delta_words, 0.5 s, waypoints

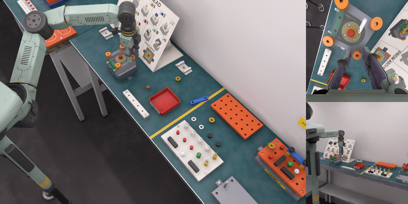R -124 1026 946, 0 100 -1, 43 0 90, 32. Base. Camera 1144, -2 83 56, 100 3 0

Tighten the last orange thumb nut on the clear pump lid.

R up 1 tipaway 0 close 18 B500500500
